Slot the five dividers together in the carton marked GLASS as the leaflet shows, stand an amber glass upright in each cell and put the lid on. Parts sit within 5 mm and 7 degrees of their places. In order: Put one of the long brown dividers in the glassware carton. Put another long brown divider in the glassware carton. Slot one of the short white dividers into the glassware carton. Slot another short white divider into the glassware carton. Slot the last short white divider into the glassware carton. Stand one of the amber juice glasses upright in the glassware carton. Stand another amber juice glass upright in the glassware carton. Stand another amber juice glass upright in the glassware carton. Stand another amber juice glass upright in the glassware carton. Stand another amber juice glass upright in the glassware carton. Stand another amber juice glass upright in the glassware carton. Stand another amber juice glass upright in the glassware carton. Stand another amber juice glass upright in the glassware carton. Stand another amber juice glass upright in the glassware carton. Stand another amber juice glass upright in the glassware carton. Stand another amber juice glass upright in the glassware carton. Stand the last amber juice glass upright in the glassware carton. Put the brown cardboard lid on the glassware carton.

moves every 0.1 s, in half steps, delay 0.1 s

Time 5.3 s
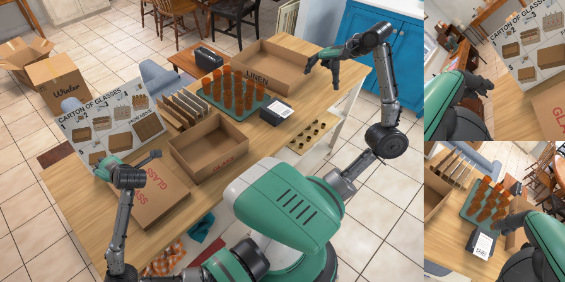C549 R585644443498600502438498579096t515488623i523606624m506606625r490540566l479539560e628670393 L416680373480596519571528436096t515512623i521394624m504394625r487393622l472396602e426708299

R500454500e515450493 L500454500e510454495
R498454500e511450493 L500454500e510454497
R498458502e510452495 L500458502e508458497
R500458502e510450495 L500458502e508458497
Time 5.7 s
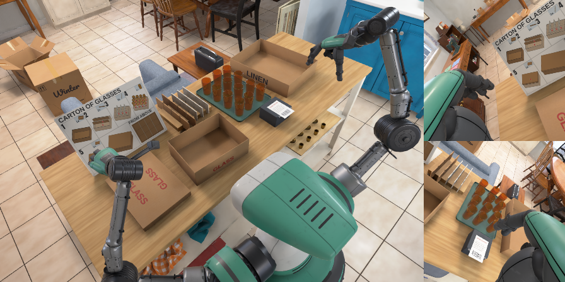C549 R585635443498600503438497579096t515488623i523606624m506606625r490540566l479539560e631660392 L416671373480596519571528436096t515512623i521394624m504394625r487393622l472396602e428698298

R500460502e512452495 L500458500e508458495
R500458500e510450495 L500456500e510456495
R498458500e508450495 L498458500e508458497
R498456502e506450495 L498460502e508458501
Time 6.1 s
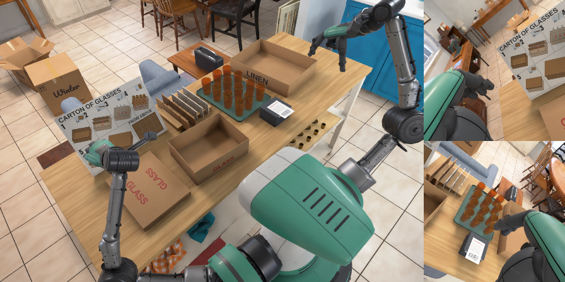C549 R585626443498600502439497579096t515488623i523606624m506606625r490540566l479539560e633650391 L416662373480596519571528436096t515512623i521394624m504394625r487393622l472396602e430690297

R498458502e506452495 L498460502e508460501
R500460502e506454497 L500460502e508460499
R500462502498500500500e504454496 L500462502e508462501
R498460502e504452496 L500460502e508462505
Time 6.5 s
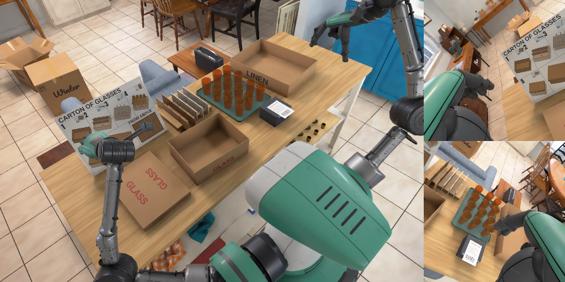C549 R585618443498600502438497579096t515488623i523606624m506606625r490540566l479539560e634640390 L416654373480596519571528436096t515512623i521394624m504394625r487393622l472396602e432681297

R498456502e504450498 L500458502498500500500e509462507
R498460504e506454499 L498462502e508462505
R498470504e510460501 L498472504e508470501
R498482504e510474503 L498484502e506484504
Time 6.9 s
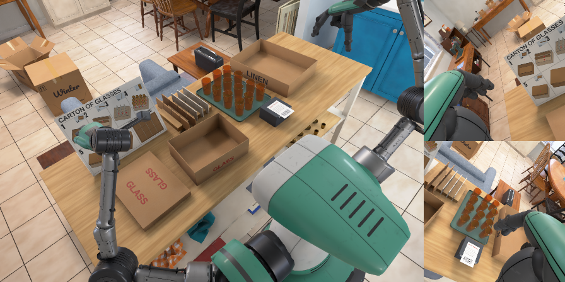C549 R584610444498600502438498579096t515488623i523606624m506606625r490540566l479539560e635630389 L416646374480596518571527435096t515512623i521394624m504394625r487393622l472396602e433674298

R498492504500500500500e506488504 L498492502e503498508
L498500502
L498500502500500498500
R500496500500500500500 L500498500
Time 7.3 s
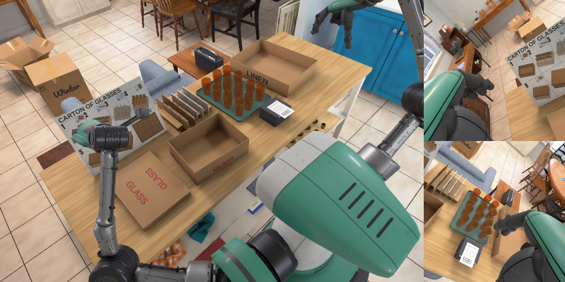C549 R584609445499600501438498579096t515488623i523606624m506606625r490540566l479539560e636627390 L415645374480596518571527435096t515512623i521394624m504394625r487393622l472396602e434672299

R500496498 L502496498500500500500
hold
R502498498
R508500503
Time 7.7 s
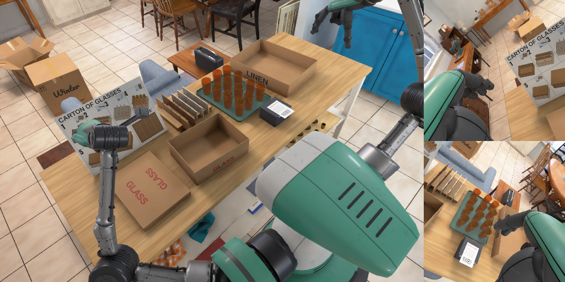C549 R584609444499600501438498579096t515488623i523606624m506606625r490540566l479539560e636627390 L415645374480596518572527435096t515512623i521394624m504394625r487393622l472396602e434672299

R517502510500502504500
R531506517499504506500
R546512524499506510500e522518498
R558518531497506512500e529522494
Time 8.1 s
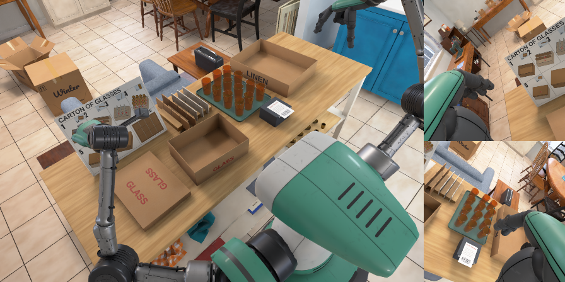C549 R588610447496600501440497580096t515488623i523606624m506606625r490540566l479539560e638629390 L415645374480596518572527435096t515512623i521394624m504394625r487393622l472396602e434672299

R567526538497506514500e532530497
R577534543497506516500e536538501
R582548549496506518500e538548503
R584560555496506520500e538554507
